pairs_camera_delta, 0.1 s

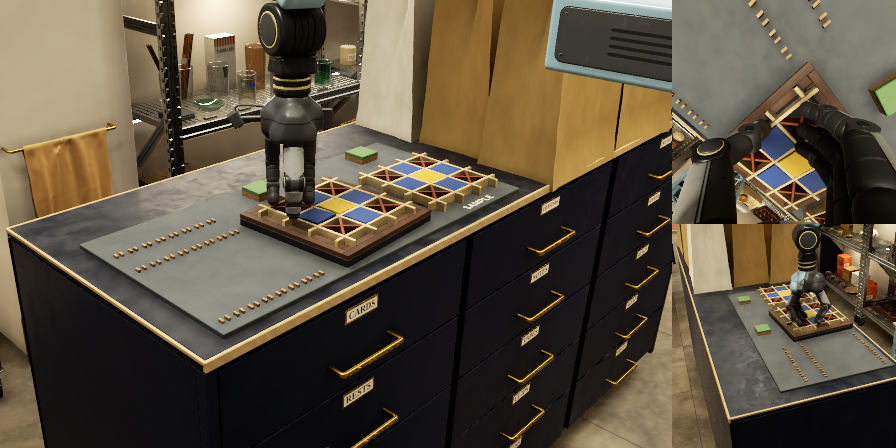R -73 -42 1274, -2 93 37, -11 -37 92, 35, tips 0 -30 176, 30 28 178, 0 28 178, -30 28 178. Base. Camera 574, 2 -91 -42

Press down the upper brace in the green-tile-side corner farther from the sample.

position x=+0 y=+7 z=+3 rotation rx=-0.2 ry=+0.0 rz=-0.1 grip=+1 thumb thumb_x=+0 thumb_y=-1 thumb_z=+0 index index_x=+0 index_y=+1 index_z=+0 middle middle_x=+0 middle_y=+1 middle_z=+0 ring ring_x=+0 ring_y=+1 ring_z=+0 | base forward=+0 left=+0 turn_left=+0.0
